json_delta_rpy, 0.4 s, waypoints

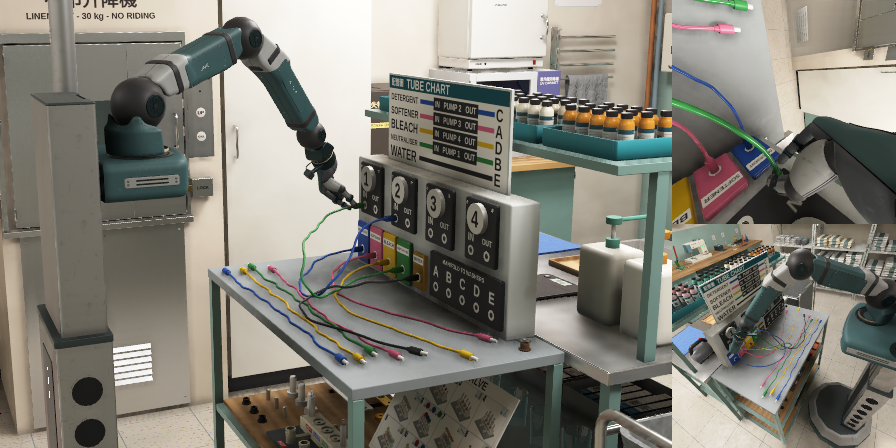R 687 298 180, 66 -33 -68, 0 90 -44, 9, tips 15 30 124, 15 64 125, 6 43 69. Camera -388 -2023 707, 40 89 -22, 91 -41 0

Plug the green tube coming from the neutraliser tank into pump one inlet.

{"arm": {"position": {"x": -0.5, "y": -0.6, "z": -2.2}, "rotation": {"roll": 0.3, "pitch": -0.2, "yaw": -0.4}, "grip": 0.01, "thumb": {"thumb_x": 0.1, "thumb_y": 5.6, "thumb_z": 1.0}, "index": {"index_x": 1.0, "index_y": -8.3, "index_z": 0.2}, "middle": {"middle_x": 0.0, "middle_y": 0.2, "middle_z": 5.5}}}
